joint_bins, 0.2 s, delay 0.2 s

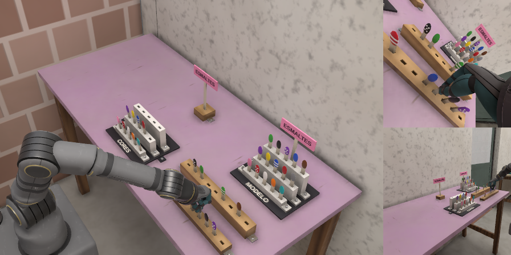R joints 78 19 45 110 20 28 -55, 458 -216 64, 0 0 -100, 100 3 0, 0, tips 13 33 106, 14 47 106, 6 36 62. Torso joints 452. Base. Camera -12 -828 1046, 44 61 -66, 81 -58 0

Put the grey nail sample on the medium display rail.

115 117 127 120 123 138 149 0 128 131 128 129 126 128 128 128 127 128 128 128 128
